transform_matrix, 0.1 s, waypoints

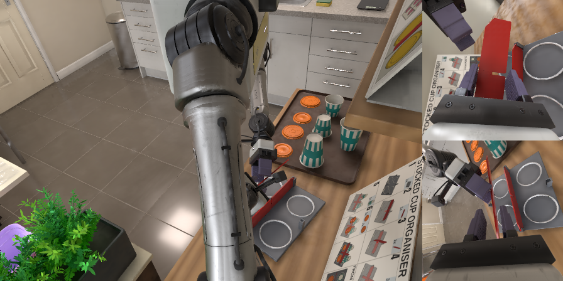R 86 -106 213, 12 80 -59, 73 -47 -50, 29. L 88 -17 165, 12 -92 -38, -39 31 -87, 54. Base. Camera 190 -671 896, -27 71 -65, 96 26 -11
right matrix: 0.679 0.725 0.118 0.086 0.368 -0.474 0.800 -0.106 0.636 -0.499 -0.588 0.213; gripper: 0.029
left matrix: -0.912 -0.394 0.117 0.088 -0.251 0.307 -0.918 -0.017 0.326 -0.866 -0.378 0.165; gripper: 0.054
base: 0.000 0.000 0.000

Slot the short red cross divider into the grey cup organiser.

right matrix: 0.673 0.730 0.118 0.085 0.376 -0.475 0.796 -0.098 0.637 -0.491 -0.594 0.204
left matrix: -0.912 -0.394 0.117 0.088 -0.251 0.306 -0.918 -0.017 0.326 -0.867 -0.378 0.165; gripper: 0.050
base: 0.000 0.000 0.001
